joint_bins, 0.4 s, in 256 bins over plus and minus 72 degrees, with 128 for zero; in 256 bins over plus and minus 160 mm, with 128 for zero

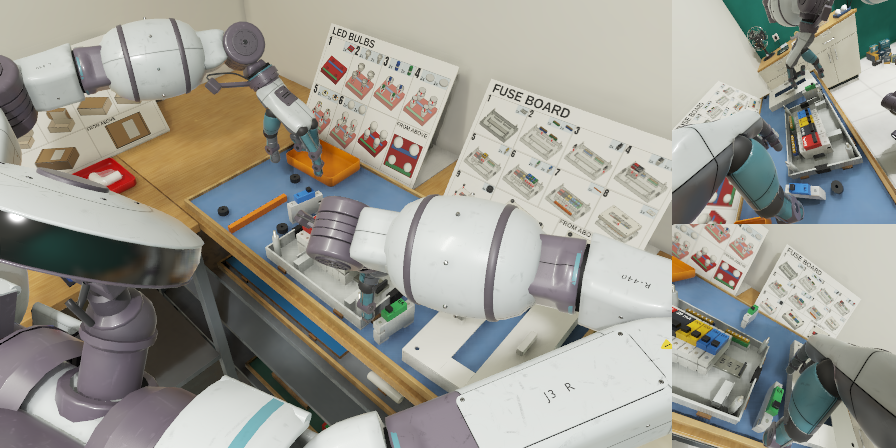R joints 144 51 -102 144 66 -99 116, 556 -156 108, 0 0 -100, 90 -44 0, 64, tips 22 0 153, 21 115 155, 9 54 93. L joints 148 46 -109 89 137 -66 -61, 764 154 170, 0 0 -100, 7 100 0, 60, tips 21 -3 153, 21 -112 155, 9 -55 93. Torso joints 280. Camera -44 -398 824, 66 38 -65, 46 -89 -6

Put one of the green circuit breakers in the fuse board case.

123 127 123 129 120 129 131 130 128 131 128 129 126 128 128 128 128 128 128 128 128 128 128 128 128 128 128 128 128 128 128 128 128 128 127
